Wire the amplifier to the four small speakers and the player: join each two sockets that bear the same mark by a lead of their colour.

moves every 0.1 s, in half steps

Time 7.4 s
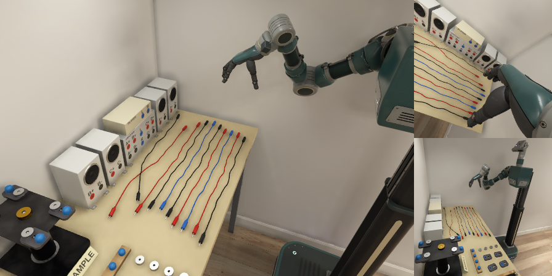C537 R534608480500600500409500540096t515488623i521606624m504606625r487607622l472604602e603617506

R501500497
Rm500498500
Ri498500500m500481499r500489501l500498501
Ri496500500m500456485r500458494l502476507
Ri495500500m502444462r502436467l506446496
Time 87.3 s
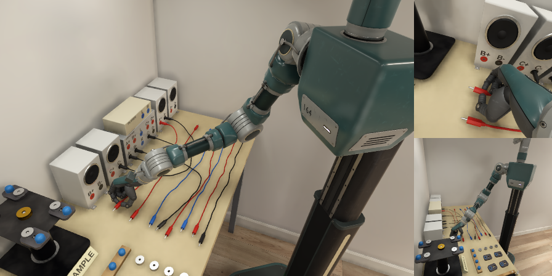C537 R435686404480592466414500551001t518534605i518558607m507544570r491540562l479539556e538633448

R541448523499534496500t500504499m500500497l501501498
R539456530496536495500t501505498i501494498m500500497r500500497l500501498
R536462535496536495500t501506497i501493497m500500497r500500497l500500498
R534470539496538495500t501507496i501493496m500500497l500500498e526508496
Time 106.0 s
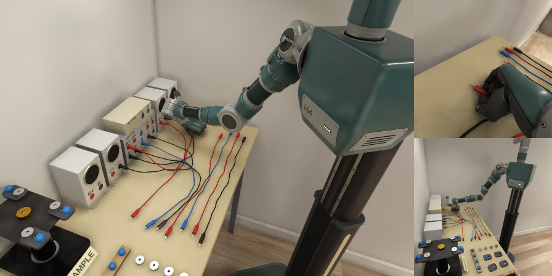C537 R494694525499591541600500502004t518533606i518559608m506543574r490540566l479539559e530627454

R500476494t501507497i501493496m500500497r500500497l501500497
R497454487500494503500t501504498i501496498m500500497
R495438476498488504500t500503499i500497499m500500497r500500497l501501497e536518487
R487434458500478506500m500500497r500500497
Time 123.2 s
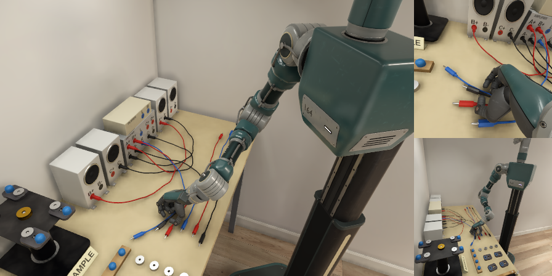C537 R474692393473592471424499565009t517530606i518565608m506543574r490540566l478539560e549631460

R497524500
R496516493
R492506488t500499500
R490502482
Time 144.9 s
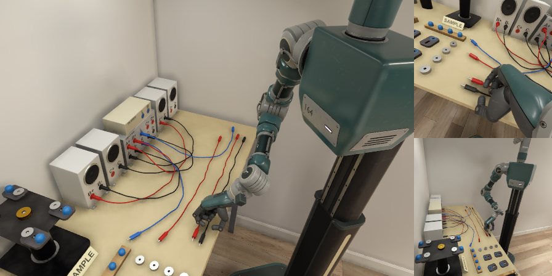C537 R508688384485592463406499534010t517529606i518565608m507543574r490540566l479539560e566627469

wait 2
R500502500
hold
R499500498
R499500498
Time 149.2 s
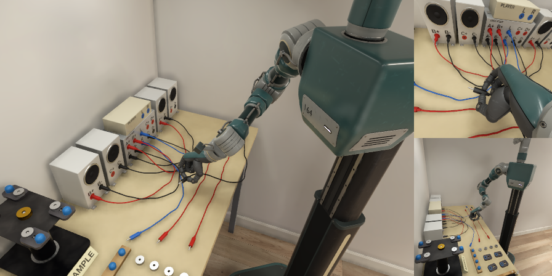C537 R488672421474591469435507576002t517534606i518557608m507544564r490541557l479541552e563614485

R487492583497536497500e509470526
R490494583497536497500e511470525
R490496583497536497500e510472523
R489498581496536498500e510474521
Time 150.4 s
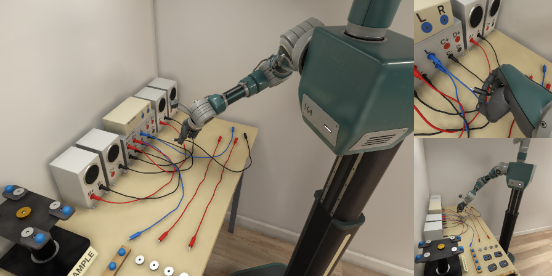C537 R478672475459590485505519598002t517534606i518557608m507544564r490541557l478541552e567603493

R464518584496532501500e481512493
R459524584496530501500e471518488
R450532580496528501500t501504498i501496498r500502499e459524483
R447538573498524501500t501505497i501495497m500501499l500500499e448528476
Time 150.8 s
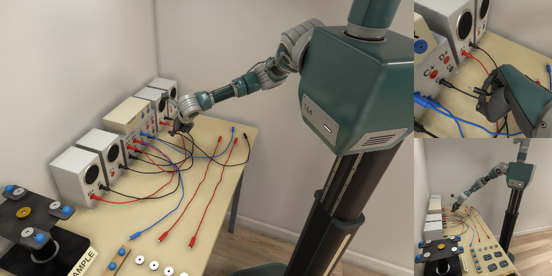C537 R469677492456589491526523594002t517534606i519557608m507544564r490542557l478541552e561606491

R446542557498518501500t501506497i501494497e445528473
R450540540500510500500t501507496i501493496
R464530523t501508496
R478518511i502492496
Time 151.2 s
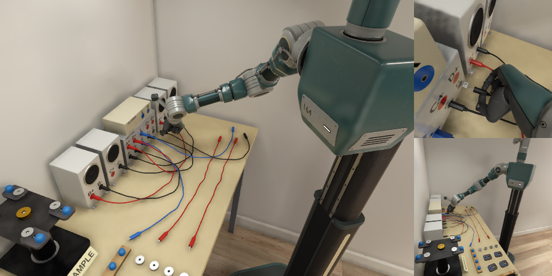C537 R459685502455589494534524591002t518534606i519557607m507545563r490543556l478541551e551611486

R491508502t501509496i502491496
Rt500506497i501494497r500500499l500501500
Rt500504499i500496498
hold
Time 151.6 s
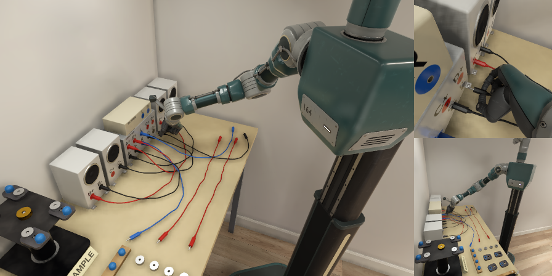C537 R457687503455589494534523591002t517534606i519557608m507545563r490543556l478542551e550612485

Rr500500501l501500500
hold
R504496499
hold
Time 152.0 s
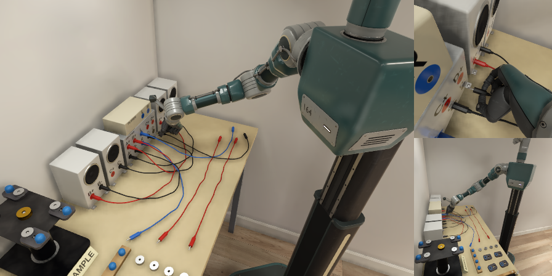C537 R457687503455589494534523591002t517534607i519557608m507545563r490543557l478542551e550612485

hold
hold
R494498500500504500500
R489498502499506498500
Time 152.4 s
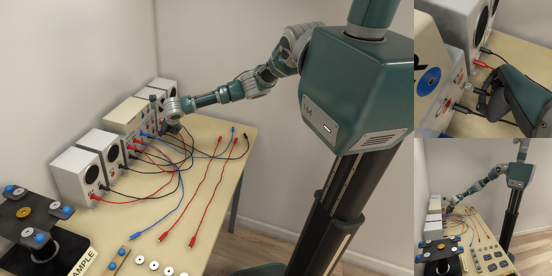C537 R457686503455589495535523591002t517534607i519557608m507545563r490543557l478542551e549612485

R486498502
R489498502500502500500
R494498502
R496498501
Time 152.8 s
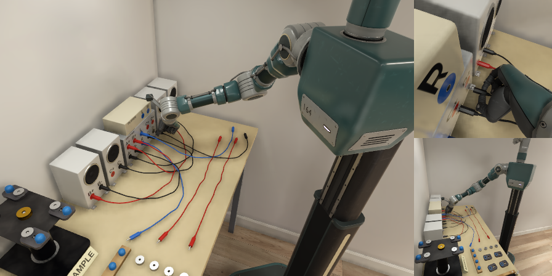C537 R454686504455589495537524590002t517534607i519557608m507545563r490543557l478542551e546613483

hold
hold
hold
R496498501t501508496i501493496m500499502r500499501l500499501
R490496501t502513493i502488493
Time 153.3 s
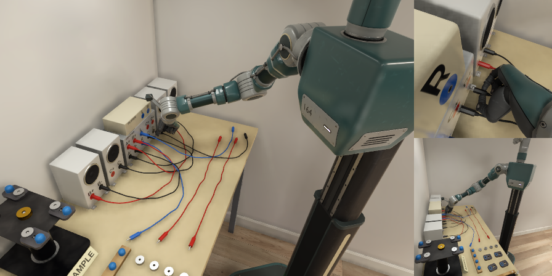C537 R454686504455589495537523590002t517534606i519557608m507545563r490543557l478542551e546613483

R484496500t503516491i503486491m500500501r499500500
R482496500t504518490i503483489m500500499r500501499
R479494500t505520488i502480485l500501499
R482496500t506523485i505478483m500500499
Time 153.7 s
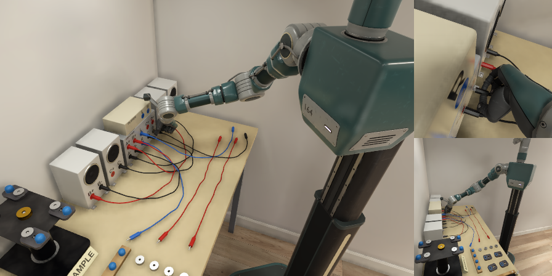C537 R451686505456589495537523590000t515535605i518557608m507545564r490543557l478541552e543614482

R481494503t506525483i506476481r500500499
R477494504t507527481i507474478
hold
Rt507527481
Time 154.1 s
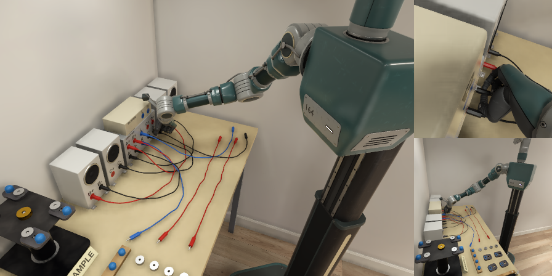C537 R451687505456590495537523590000t514536605i518557608m507545563r490543556l478542551e542614481

hold
hold
R480492501
R477492501
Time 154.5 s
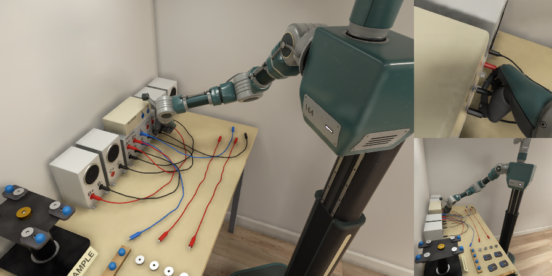C537 R450686505456589495537523590000t513537605i518558608m507545563r490543556l478542551e541614481

R479492500
R479492500
hold
hold
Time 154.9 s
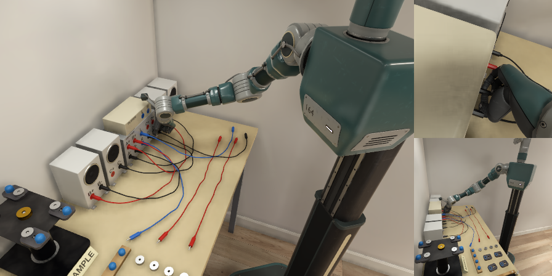C537 R450686505456590495538523590000t513537605i518558608m507545563r490543556l478542551e540614480

R497494500t506520487i505478485
R510496499t502507496i501491496
R514498498t500499500i500501500
R512496495
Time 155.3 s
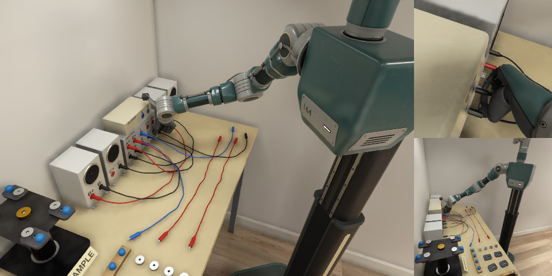C537 R450686505455589495537524590000t514536605i518558608m507545563r490543556l478542551e543614482

R512490495t499499500i500502500
R519482497t499498499i500502499e512486516
R542472493500504500500t500494500i499505499m500500502r500499501l500499501
R567468489502510499500t502495501m500499505r500500503l500500503
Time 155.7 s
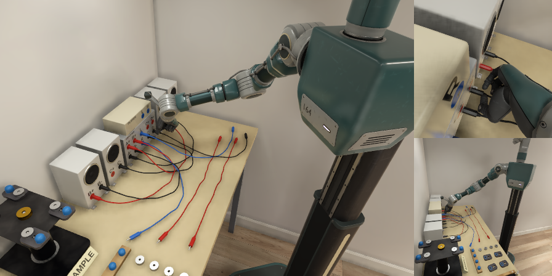C537 R454683504455589495537523590005t513533605i518561608m507545564r490543556l478542551e547611485

R599466486504522499500t503496501m500500506r500499504l500499504
R620468489507534496500t503499501i500501500m500500506r500497504l501497504
R627476493509544495500m499500506r500498506l501498505e581510496
R625486500509548495500r500500504l501500503e580536467
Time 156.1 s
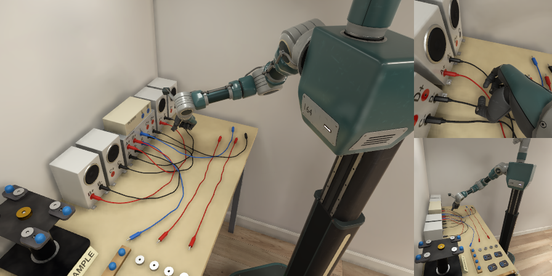C537 R477677503457590508556519581010t516530606i518565608m507544571r490540562l478539556e562610488

R621496509508552493500t501500500m500499503r500500504l500501503e575550449
R620504513508554491500l500500502e566556432
R615510517508554491500m500500501e555560417
R615516520508554491500r500500501e545560405
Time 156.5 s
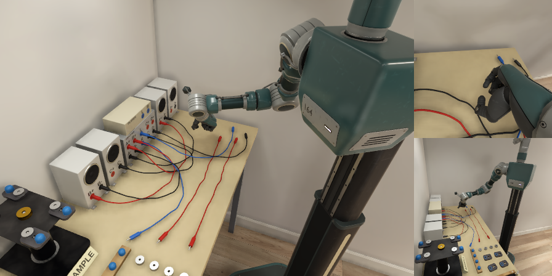C537 R501677506468591527582512556010t517530606i518565608m506543574r490540565l478539559e577621475

R615520520508554491500e534560396
R616522518505552490500l501500500e521556389
R622528516504550489500e512548389
R624532512504546489500e514528416
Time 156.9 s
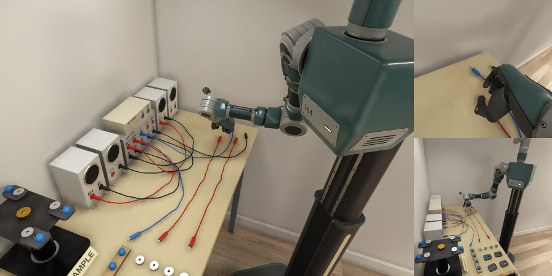C537 R526681511486591538597506523010t517530606i518565608m506544574r490540566l479539559e583632453

R617534507502538490500
R603534503502528493500
R575526501
R547518496
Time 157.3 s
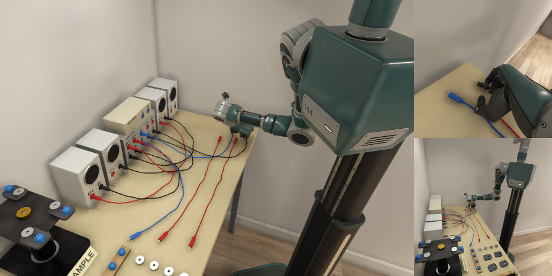C537 R547688513498591541600501503010t517530606i518565608m506544574r490540566l479539559e589633445

R520508496
R507502496
hold
hold
hold
